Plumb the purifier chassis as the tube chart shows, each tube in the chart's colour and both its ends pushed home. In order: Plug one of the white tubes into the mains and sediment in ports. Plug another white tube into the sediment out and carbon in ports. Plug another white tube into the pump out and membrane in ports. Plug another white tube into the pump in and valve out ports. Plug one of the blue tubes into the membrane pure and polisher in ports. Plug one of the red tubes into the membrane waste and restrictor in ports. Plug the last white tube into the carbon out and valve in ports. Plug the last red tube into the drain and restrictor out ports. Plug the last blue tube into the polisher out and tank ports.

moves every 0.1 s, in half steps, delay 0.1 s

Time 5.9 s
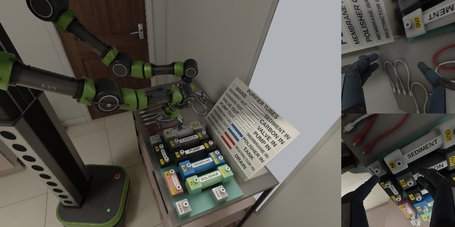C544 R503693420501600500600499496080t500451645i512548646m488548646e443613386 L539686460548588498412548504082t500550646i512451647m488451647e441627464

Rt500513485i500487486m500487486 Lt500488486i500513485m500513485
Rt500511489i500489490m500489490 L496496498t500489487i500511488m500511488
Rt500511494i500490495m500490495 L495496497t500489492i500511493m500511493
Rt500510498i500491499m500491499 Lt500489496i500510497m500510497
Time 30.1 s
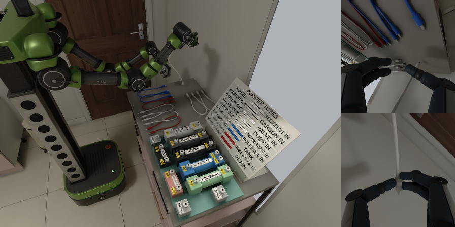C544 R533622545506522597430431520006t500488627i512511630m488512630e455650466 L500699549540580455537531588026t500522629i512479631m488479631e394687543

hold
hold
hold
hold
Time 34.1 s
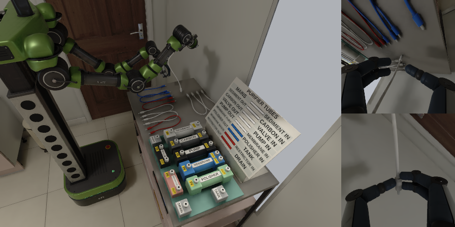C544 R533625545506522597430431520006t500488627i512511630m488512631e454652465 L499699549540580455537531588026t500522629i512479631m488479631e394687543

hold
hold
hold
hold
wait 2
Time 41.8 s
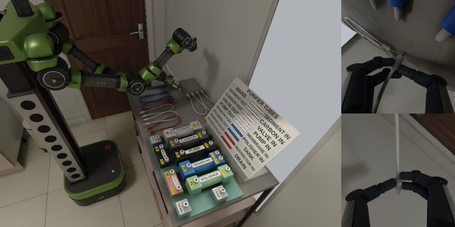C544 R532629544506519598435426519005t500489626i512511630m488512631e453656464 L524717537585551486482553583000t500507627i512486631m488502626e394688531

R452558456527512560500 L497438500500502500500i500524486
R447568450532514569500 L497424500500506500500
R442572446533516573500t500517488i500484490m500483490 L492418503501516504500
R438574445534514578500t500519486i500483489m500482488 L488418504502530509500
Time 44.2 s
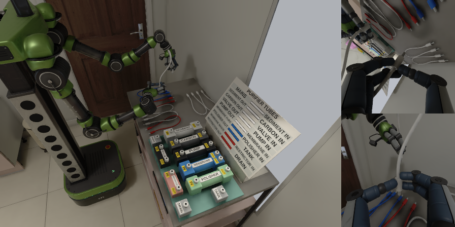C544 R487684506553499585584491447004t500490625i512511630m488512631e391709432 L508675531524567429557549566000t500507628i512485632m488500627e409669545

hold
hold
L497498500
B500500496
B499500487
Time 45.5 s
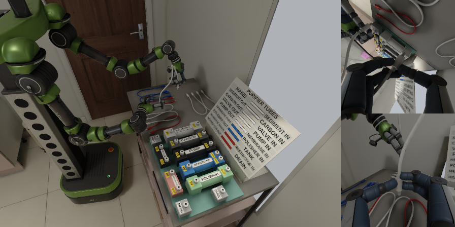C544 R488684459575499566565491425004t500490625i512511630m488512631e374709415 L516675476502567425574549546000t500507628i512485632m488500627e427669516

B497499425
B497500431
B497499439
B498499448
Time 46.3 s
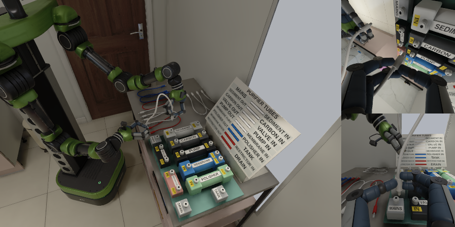C544 R474684410592499539538491408004t500490625i512511630m488512631e354709406 L506675418479567429585549521000t500507628i512485632m488500627e434669487

hold
hold
hold
hold
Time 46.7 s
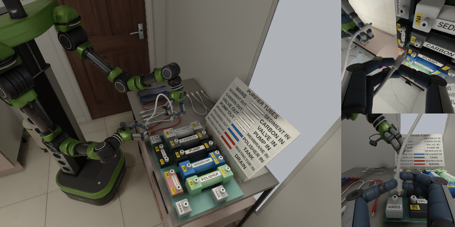C544 R474684410592499538538491408004t500490625i512511630m488512631e354709406 L506675418479567429585549521000t500507628i512485632m488500627e434669487

hold
hold
hold
R499504504 L496490515500498500500
R498512506 L493490525501496498500
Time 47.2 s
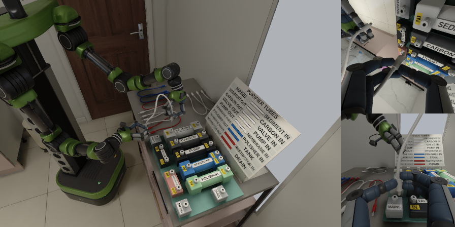C544 R474684410592499538538491408004t500490625i512511630m488512631e354709406 L506675418479567429585549521000t500507628i512485632m488500627e434669487

R497524510500498500500 L492518529
R497534512 L493554525
R496540513 L496580515
R496542513 L497584510
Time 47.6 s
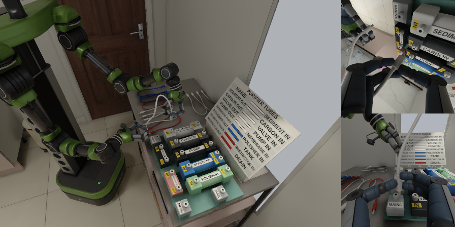C544 R474689412592499539539491408004t500490625i512511630m488512631e353710406 L505681422480567428585548522000t500507628i512485632m488500627e431674489

R496538513498498499500 L499574504
R497532512 L497560503
R497524510 L498546501
R498518508 L498534501
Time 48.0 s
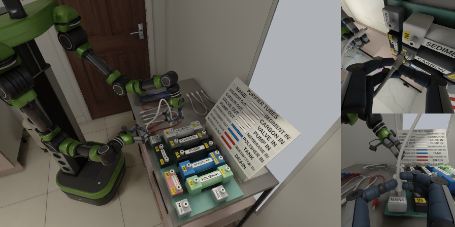C544 R474695413592499540540491409004t500490625i512511630m488512631e351710407 L505691422480567428585549522000t500507628i512485632m488500627e428678491

R498510506 L498522501
L498512501
R498502501
hold
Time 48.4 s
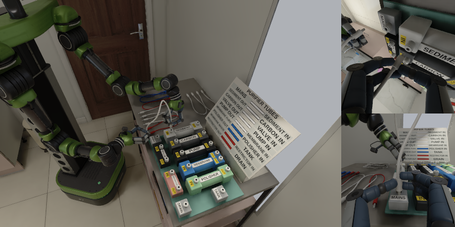C544 R474696414592499540540491409004t500490625i512511630m488512631e351710407 L505694422480567428585549522000t500507628i512485632m488500627e427679491

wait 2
L499500502
L501508498498500499500
L501514496496500499500
L501518496
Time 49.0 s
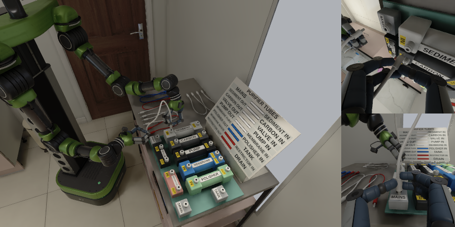C544 R474696414592499540540491409004t500490625i512511630m488512631e351710407 L505695422480567428585549522000t500507628i512485632m488500627e427679491

L501518498
L499520502
L498524501
L498526501t500488492i500517492m500504498
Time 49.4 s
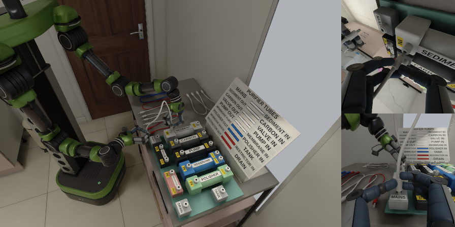C544 R474696414592499540540491409004t500490625i512511630m488512631e351710407 L506697422481566427585548521000t500507627i512485632m488500627e427680492

L498520501t500486490i500519490m500506496
L498512501t500485488i500521487m500508495
Lt500484487i500524486m500509494
L496512501t500483485i500526484m500510493
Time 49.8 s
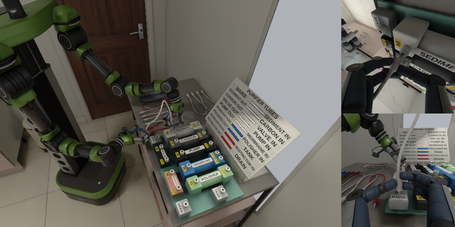C544 R474696414592499540540491409004t500490625i512511630m488512631e351710407 L506699422481566427585548521000t500505626i512484632m488501626e427680492

L496512501t500482484m500511493
Lm500510493
L496512501t500482485
hold
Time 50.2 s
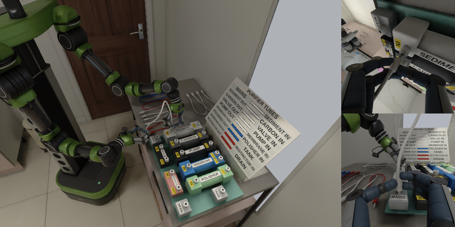C544 R474696414592499540540491409004t500490625i512511630m488512631e351710407 L506699422481566427585548521000t500504625i512484632m488502625e427680492

hold
hold
L496514501
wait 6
L496508501500500500500t500485488i500524486m500507496
L498502501t500496496i500514492m500496501
L498500501t500510503i500502498m500483505
L499498502501500498500t500515505i500497499m500481505
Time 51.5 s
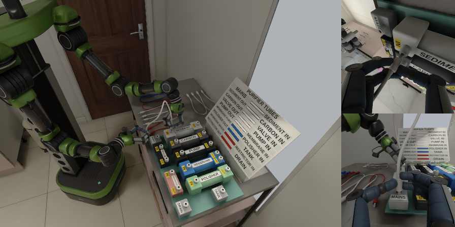C544 R474696414592499540540491409004t500490625i512511630m488512631e351710407 L506699422481566427585548521000t500507625i512484631m488498626e427680492

L498496501507498496500t500516505i500497499m500483504
L498492501517498492500i500496500m500490502
L494488505535498485500t500503500i500498499m500496500
L491482508554498480500i500499500m500499500
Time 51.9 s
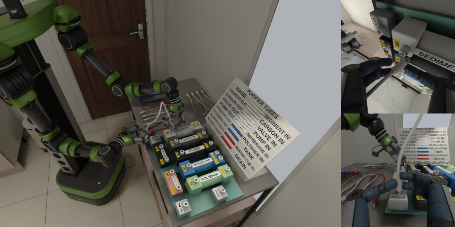C544 R474696414592499540540491409004t500490625i512511630m488512631e351710407 L506699422484572432586544526024t500522630i512480631m488481631e426680490

L491478508577496470500t500499500i500501500
L491476508593494464500t500499500i500501500
L491480504603494461500
L492482500598494462500
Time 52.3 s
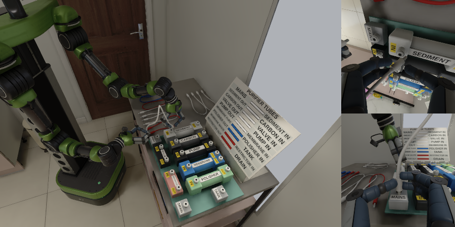C544 R474696414592499540540491409004t500490625i512511630m488512631e351710407 L506697424499595470590514541022t500520630i512481630m488481630e424675478

L498486501577496470500
L505488506552498479500
L516492511
L521494514
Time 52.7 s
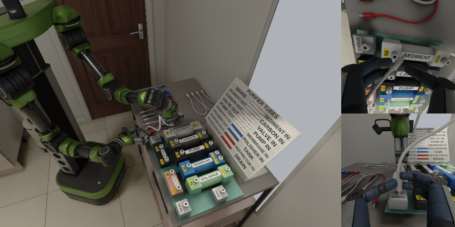C544 R474696414592499540540491409004t500490625i512511630m488512631e351710407 L507695425512599504590487542022t500520630i512481630m488481631e422670469

L523496515
L521496512502500499500
L514502510
L507506506
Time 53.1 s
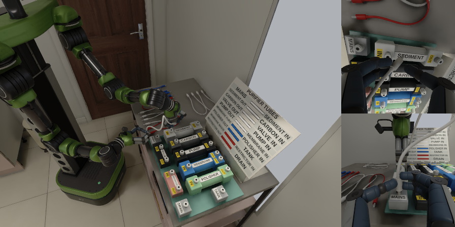C544 R474696414592499540540491409004t500490625i512511630m488512631e351710407 L510695427513599506590486542022t500520630i512481630m488481631e424668469

L501508504
L498510501
L498518501
L497528503
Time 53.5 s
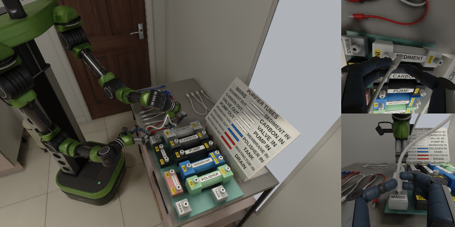C544 R474696414592499540540491409004t500490625i512511630m488512631e351710407 L511697427513599506590485542022t500520630i512481630m488481631e423668469

L499532504
L498532506
L499530504
L499526504
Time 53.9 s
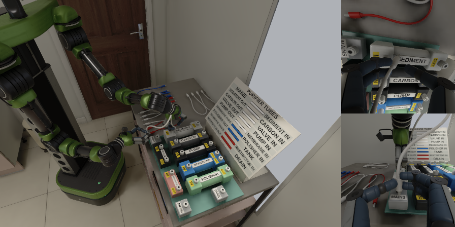C544 R474696414592499540540491409004t500490625i512511630m488512631e351710407 L511702427513599506590486542022t500520630i512481630m488481631e423670470

L499518504
hold
hold
hold
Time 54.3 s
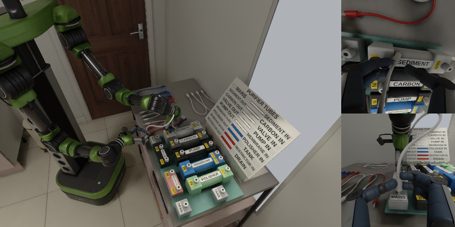C544 R474696414592499540540491409004t500490625i512511630m488512631e351710407 L511704427513599506590486542022t500520630i512481630m488481630e422671471

hold
L499500502
Lm500499501
L499498502
L498496501
L488494497m500499502
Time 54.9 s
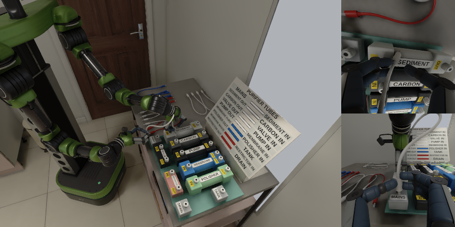C544 R474696414592499540540491409004t500490625i512511630m488512631e351710407 L511704427513599506590486542022t500520630i512481630m488481630e423671471

L481490493
L472474490
L470458487m500500499
L474450490
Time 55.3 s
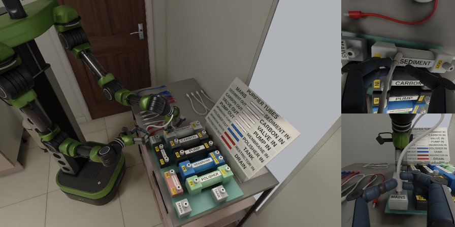C544 R474696414592499540540491409004t500490625i512511630m488512631e351710407 L509703426513599506590486542023t500520630i512481630m488480632e421671470

L479456492
L487470496
L494482498
L503490505
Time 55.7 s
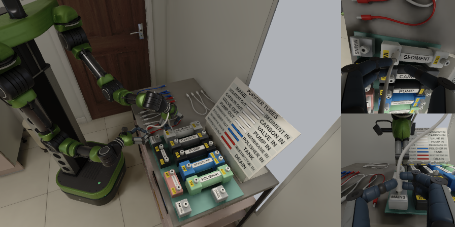C544 R474696414592499540540491409004t500490625i512511630m488512631e351710407 L505696424513599506590485542022t500520630i512481630m488481631e421671468

L510494509
L518494511
L523494513
L523494513
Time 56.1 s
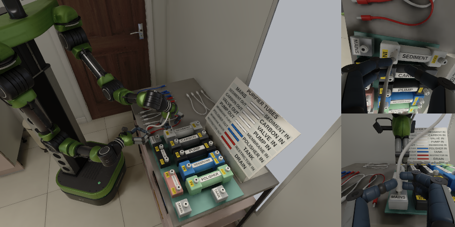C544 R474696414592499540540491409004t500490625i512511630m488512631e351710407 L507695425513599506590485542022t500520630i512481630m488481631e422669469

L521498512
L514502510
L506506508
L501508504
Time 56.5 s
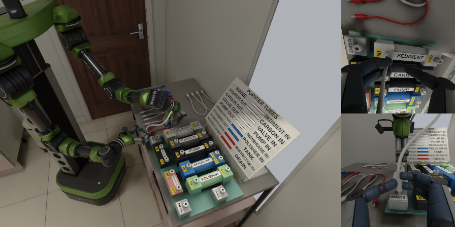C544 R474696414592499540540491409004t500490625i512511630m488512631e351710407 L510695427513599506590486542022t500520630i512481630m488481631e424668469

L499510504
L499518504
L499528504
L499532504
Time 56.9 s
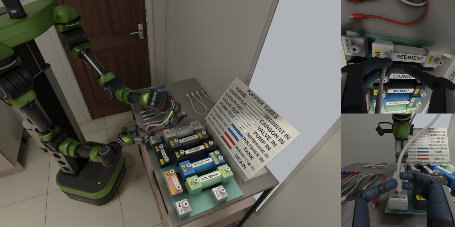C544 R474696414592499540540491409004t500490625i512511630m488512631e351710407 L511697427513599506590485542022t500520630i512481630m488481630e423669470

L499534504
L499538504i500497503
L499542504i500494506
Li500490509
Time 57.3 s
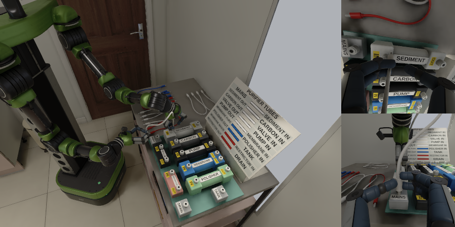C544 R474696414592499540540491409004t500490625i512511630m488512631e351710407 L511700427513599506590485542018t500520630i512489623m488481630e423669470

Li500491507
L498504501i500492506m500501500
Li500497502m500501501
Li500498501
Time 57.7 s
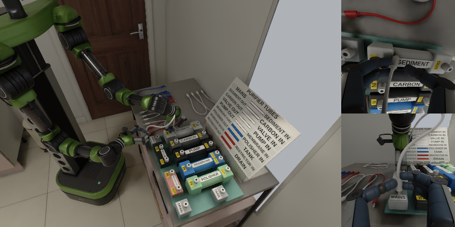C544 R474696414592499540540491409004t500490625i512511630m488512631e351710407 L511704427513599506590486542023t500520630i512480632m488481630e423670471

Li500499500
hold
Li500499500
Li500499500m500499501
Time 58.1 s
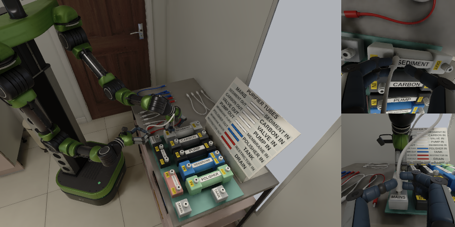C544 R474696414592499540540491409004t500490625i512511630m488512631e351710407 L511704428513599506590486542022t500520630i512480632m488482630e423671471

L498498501
Li500499500
hold
L490494497i500500499m500498501
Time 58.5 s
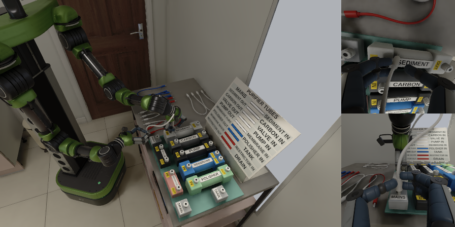C544 R474696414592499540540491409004t500490625i512511630m488512631e351710407 L511704427513599506590486542022t500520630i512480631m488482630e422671471

L481490494
L472472490
L468456487m500497501
L472448488i500501500m500499500
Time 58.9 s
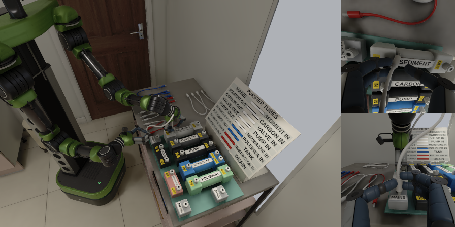C544 R474696414592499540540491409004t500490625i512511630m488512631e351710407 L508702426513599506590485542023t500520630i512480630m488481631e421672470

L480454490m500500499
L487470494
L494482498m500501500
L503490505
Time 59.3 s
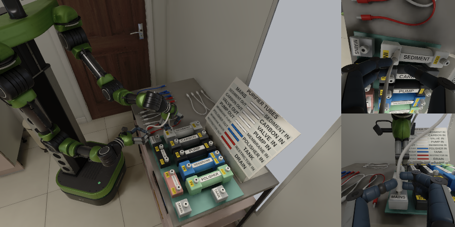C544 R474696414592499540540491409004t500490625i512511630m488512631e351710407 L505696424513599506590485542022t500520630i512481630m488480630e421671468

L510494509
L518494511
L521494512
L523494513
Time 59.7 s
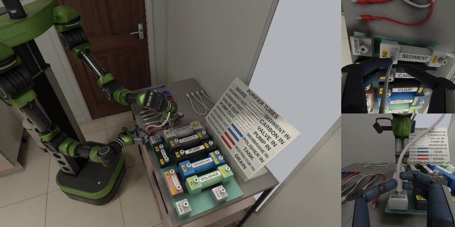C544 R474696414592499540540491409004t500490625i512511630m488512631e351710407 L507695425513599506590485542022t500520630i512481630m488481631e422670469

L521498512
L514502510
L506506508
L501508504
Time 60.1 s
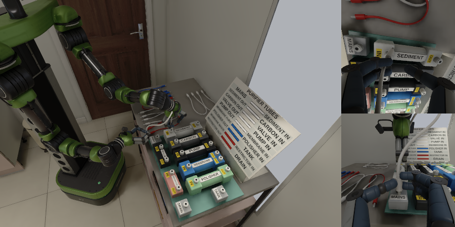C544 R474696414592499540540491409004t500490625i512511630m488512631e351710407 L510695427513599506590486542022t500520630i512481630m488481631e424668469

L497510503
L497518503
L499528504
L499534504
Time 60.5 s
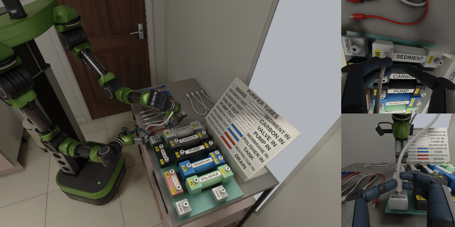C544 R474696414592499540540491409004t500490625i512511630m488512631e351710407 L510697427513599506590485542022t500520630i512481630m488481631e423669470

L499534504
L499532504i500499501
L499526504
hold
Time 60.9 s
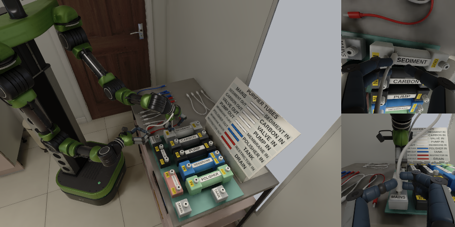C544 R474696414592499540540491409004t500490625i512511630m488512631e351710407 L511702427513599506590485542021t500520630i512483629m488481631e423670470

L499516504i500497503
Li500494505
Li500493507
Li500492508
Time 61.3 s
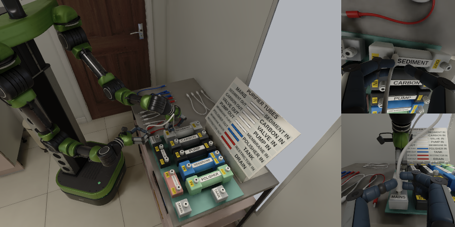C544 R474696414592499540540491409004t500490625i512511630m488512631e351710407 L511703427513599506590485542020t500520630i512486626m488481631e423670470

Li500490509
L499510504t500502500i500487509m500498500
L499506502i500486509
L498502501i500485510
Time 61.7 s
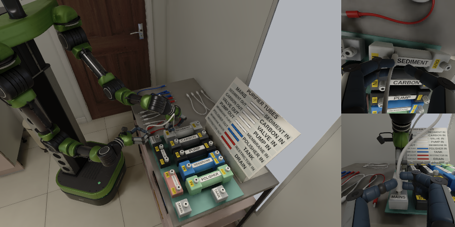C544 R474696414592499540540491409004t500490625i512511630m488512631e351710407 L511703427513599506590485542022t500521630i512484627m488480631e423670470

L496498501i500484510
L492498500i500485509
L488498497
L487494496499502498500i500498501
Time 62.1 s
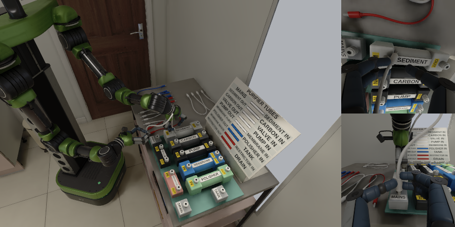C544 R474696414592499540540491409004t500490625i512511630m488512631e351710407 L510702427513599506590486542030t500522630i512472635m488479631e423670470

L486492498487506501500i500503498
R497498503501500498500 L489494501477510502500i500506497
L494496505463516504500i500507496
R499498504 L496498505455520506500
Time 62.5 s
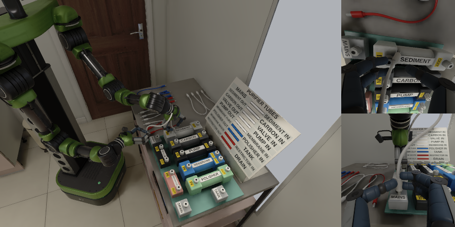C544 R474696414592498540540491409004t500490625i512511630m488512631e351710408 L509702426513599499591489540028t500522630i512475633m488479631e421674473

L496500507450524506500
L496500507448524508500
L496500507448524508500
L496502505448524506500
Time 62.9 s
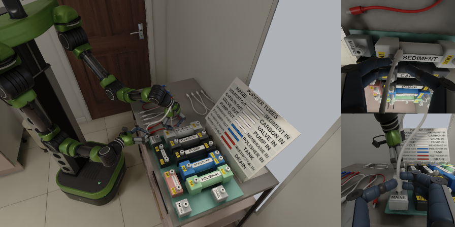C544 R474696414592498540540491409004t500490625i512511630m488512631e351710407 L508702426507596472595502530026t500522630i512478631m488479631e421681482

L496502505457520506500
L497502503465516505500
hold
L498500501487506501500
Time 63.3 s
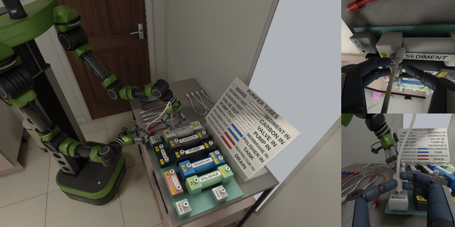C544 R474696414592498540540491409004t500490625i512511630m488512631e351710407 L508702426500587451598510518026t500522630i512478631m488479631e420685489

L498498501
hold
hold
hold
